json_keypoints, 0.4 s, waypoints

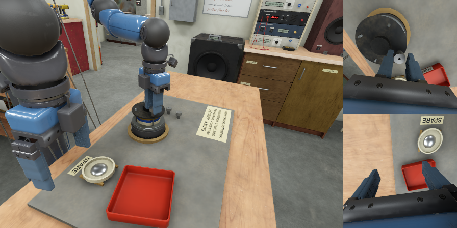R 438 -465 1029, 0 0 -100, 0 100 0, 94. L 521 -164 988, 0 0 -100, 79 -62 0, 30. Base. Camera 655 -673 1287, -12 84 -52, 98 18 7
{"right": {"points": [438.2, -464.6, 1148.5, 438.5, -521.9, 1028.6, 438.5, -407.9, 1028.4]}, "left": {"points": [521.0, -163.1, 1107.8, 540.3, -179.1, 987.8, 501.1, -148.3, 987.8]}, "base": [0.0, 0.0, 0.000]}

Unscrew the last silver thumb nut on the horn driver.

{"right": {"points": [438.1, -464.4, 1148.7, 438.4, -521.7, 1028.8, 438.4, -407.7, 1028.5]}, "left": {"points": [519.7, -163.4, 1107.2, 518.5, -188.4, 987.2, 520.9, -138.6, 987.2]}, "base": [-0.1, 0.0, 0.000]}
